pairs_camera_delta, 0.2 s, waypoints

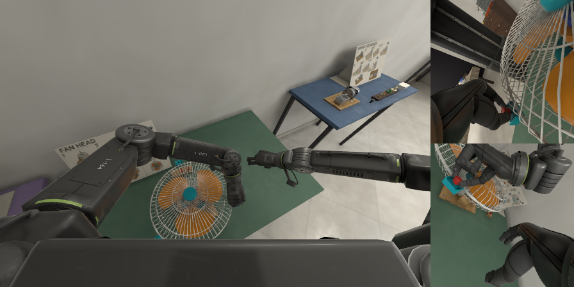R 191 94 643, -2 29 96, -97 -25 6, 61, tips 13 3 105, 20 76 106, 6 76 105, -8 34 55, -18 33 50. L 84 231 581, 31 58 75, 8 -80 59, 1, tips 12 -30 104, 13 -50 105, 6 -38 53, -9 -36 47, -18 -35 43. Base. Head 0 54. Camera 790, 0 -58 -81

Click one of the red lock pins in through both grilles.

R: position x=+0 y=+0 z=+0 rotation rx=-0.2 ry=+0.0 rz=-0.1 grip=+1 thumb thumb_x=+0 thumb_y=-1 thumb_z=+0 index index_x=+0 index_y=+0 index_z=+0 middle middle_x=+0 middle_y=+0 middle_z=+0 ring ring_x=+0 ring_y=+0 ring_z=-1 little little_x=+0 little_y=+0 little_z=+0 | L: position x=+0 y=+5 z=+7 rotation rx=+0.0 ry=-0.1 rz=+0.1 grip=-1 thumb thumb_x=+5 thumb_y=-29 thumb_z=-15 index index_x=+6 index_y=+29 index_z=-15 middle middle_x=+0 middle_y=+0 middle_z=+0 ring ring_x=+1 ring_y=+0 ring_z=+1 little little_x=+1 little_y=+1 little_z=+1 | base forward=+0 left=+0 turn_left=-0.1 | head pan=+0.2 tilt=+0.1
